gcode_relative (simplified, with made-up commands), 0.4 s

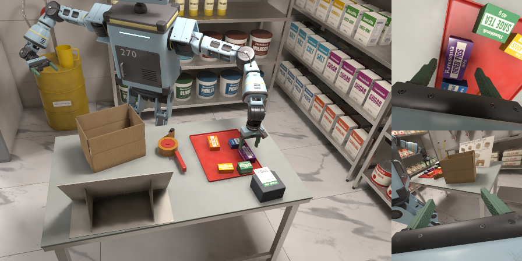R 230 -507 232, 39 91 -17, 92 -39 0, 96. L 274 703 84, 0 0 -100, 58 -81 0, 79. Base. Camera 1545 740 1124, -76 -20 -61, -30 95 6

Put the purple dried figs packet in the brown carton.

T2 G91 G1 X0.1 Y-1.2 Z-44.7 A0.6 B-0.1 C0.0 S79.5
